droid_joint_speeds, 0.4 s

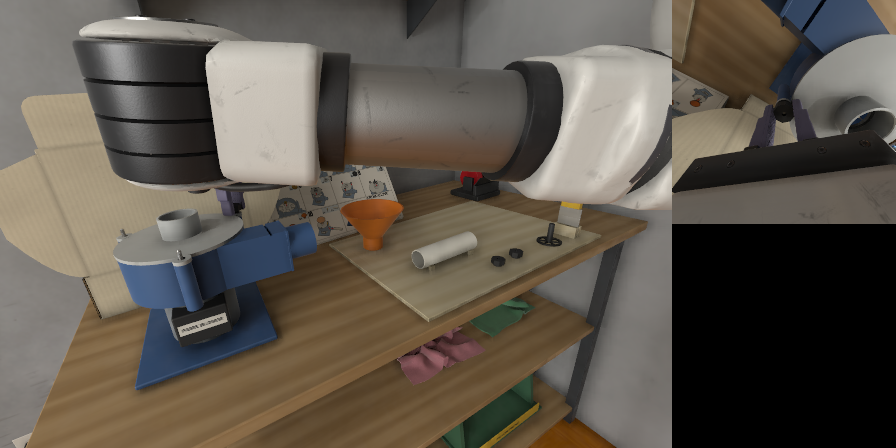R joints -67 97 82 81 -95 -99 118, 763 255 202, 0 0 -100, -73 68 0, 25. Torso joints 641. Base. Camera 186 326 362, 84 -40 -36, -46 -88 -9

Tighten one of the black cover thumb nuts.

[0.00, -0.01, 0.00, -0.02, 0.00, -0.01, 0.07, 0.64, 0.000, 0.000, 0.000, 0.000]
